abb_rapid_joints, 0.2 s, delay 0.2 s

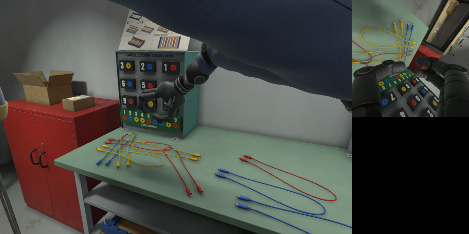R joints 35 64 -45 120 -57 11 24, 609 -195 227, 7 76 -65, -36 62 69, 21, tips 0 -22 158, 15 21 160, -15 21 160. Torso joints 853. Base. Camera -42 -608 464, 86 40 -31, 42 -91 1
MoveAbsJ [34.7,64.1,-44.6,119.5,-56.9,10.8,23.7], vmax, fine, tool0;
g_MoveTo 20.9;
Set_thumb [0.0,-22.4,158.4];
Set_index [15.2,21.0,160.0];
Set_middle [-15.2,21.0,160.0];
Set_torso [853.2];
Set_base [0.0,0.0,0.0];

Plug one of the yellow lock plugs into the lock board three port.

MoveAbsJ [42.9,57.2,-55.1,118.4,-57.0,7.8,19.6], vmax, fine, tool0;
g_MoveTo 20.8;
Set_thumb [0.0,-22.5,158.4];
Set_index [15.2,21.0,160.2];
Set_middle [-15.2,21.0,160.2];
Set_base [0.0,-0.1,0.0];
